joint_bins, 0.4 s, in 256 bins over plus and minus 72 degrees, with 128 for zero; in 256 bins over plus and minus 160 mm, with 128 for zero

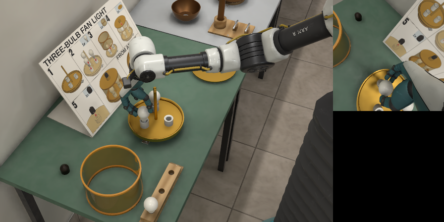R joints 22 36 66 30 -83 32, 434 -510 102, -30 36 -88, 64 -61 -47, 39, tips 15 20 124, 24 74 125, 5 73 125, -10 41 56, -22 42 51. Torso joints 439. Base. Camera 731 347 1115, -27 -61 -75, -91 41 -1

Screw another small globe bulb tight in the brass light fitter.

138 125 117 136 127 49 113 128 128 128 128 128 128 128 128 128 128 128 133 128 127 130 128 128 128 128
